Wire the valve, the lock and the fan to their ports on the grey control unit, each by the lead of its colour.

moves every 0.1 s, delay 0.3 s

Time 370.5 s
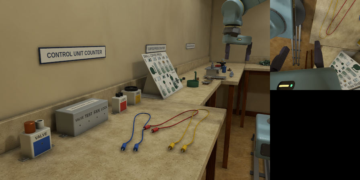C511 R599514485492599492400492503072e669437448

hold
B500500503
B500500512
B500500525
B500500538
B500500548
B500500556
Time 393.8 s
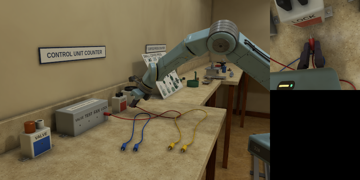C511 R498572514449584519547509588012e578494454

R493500504
R493500504
R493499505501501501500
R491499506501501502500
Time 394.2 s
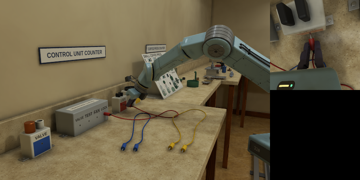C511 R494572515449584518547509588012e575497455

R489498506501500503500
R488498507502500503500
R490498506
hold
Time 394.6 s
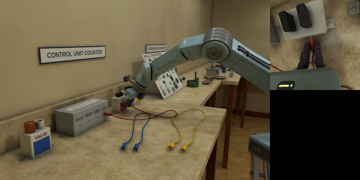C511 R492572516449584518547509588012e574499457

R492499505501501503500
hold
hold
R497500502501501501500
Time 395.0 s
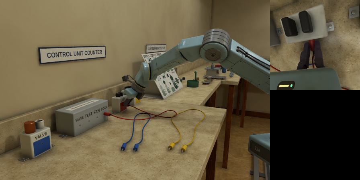C511 R491572517448584519546509588012e574500457

R501500499500501500500
R502501499
hold
hold
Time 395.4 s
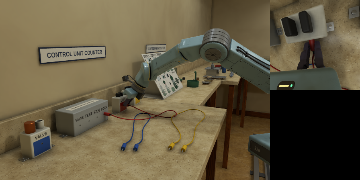C511 R491572517448583519546509588012e574499457

R502501499500500499512
hold
hold
hold
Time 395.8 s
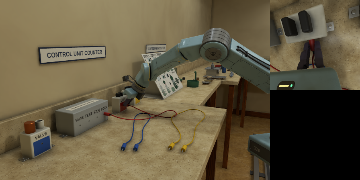C511 R491572517448583519547509588012e574499456

hold
hold
R505493499
R509486497
R509482492500495500500
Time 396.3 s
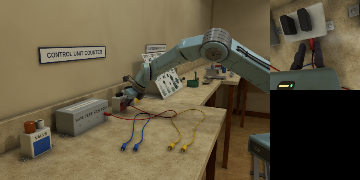C511 R492572517448584519547509588024e574499456

R506484486500489500500
R504486479501484500500
R502489473501482500500
R500493470501482500500
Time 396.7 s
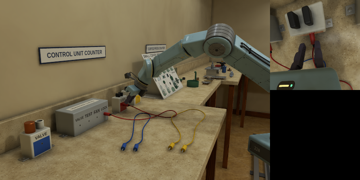C511 R495566514447583516542509590024e579492456

R499495469501482500500
R498496469501482500500
R499498469501482500500
R499498469500482500500
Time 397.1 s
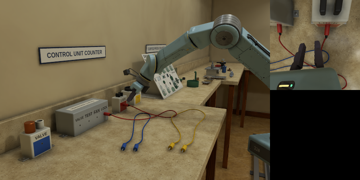C511 R496562502445583503516507598024e584485456

R498499469500482500500
R498500470501482500500
R499500469501481501500
R498500469500481501500
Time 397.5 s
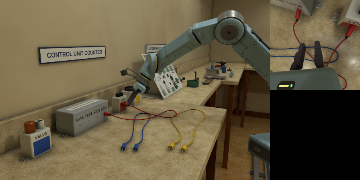C511 R495561488446583488489506599024e586483457

R498501470500482500500
R498502469501482500500
R499502469501482501500
R498502469500482501500
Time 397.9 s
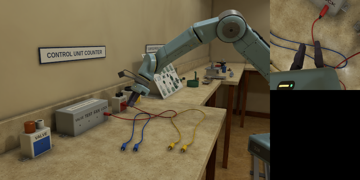C511 R495561475450583474461505592024e587483458

R498502469500481501500
R498502469500482501500
R499503470500482501500
R498504471500482500500
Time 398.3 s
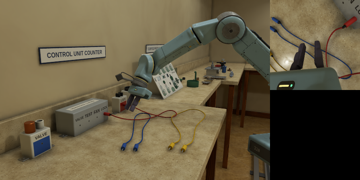C511 R494562461458583462437504578024e585485457

R498504471500482500500
R499504469500481501500
R499504470500482501500
R498505470500482501500
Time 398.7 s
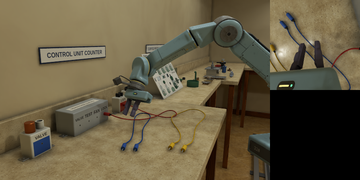C511 R493563448469582452418503557024e581489456

R498507471500482501500
R499507475500484501500
R499506480500487501500
R499506485500490501500
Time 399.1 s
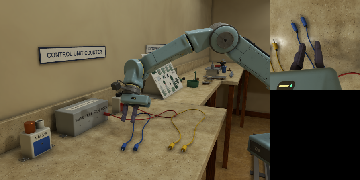C511 R493566434483582446405501532024e577495454

R500506490500493500500
R500503496500496500500
hold
hold
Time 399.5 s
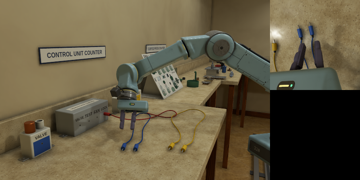C511 R493569426492582443401500514024e574501453

hold
R498505495500501500500
R497511490
R497516487499501500500
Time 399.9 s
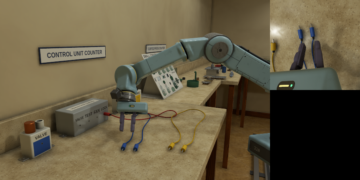C511 R493569426493582443401500512024e573501453

R497517487499502500500
R497516488
R498513490
R499506495
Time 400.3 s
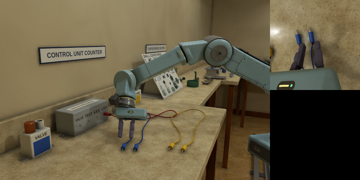C511 R491575421492582443401500514024e572505450

hold
hold
hold
hold
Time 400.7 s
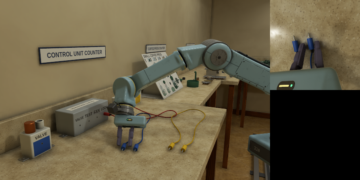C511 R491578418492582443401500514024e571507449

hold
R500500501
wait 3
R501502499
R502503498501501501500
R502502498
R502501498
hold
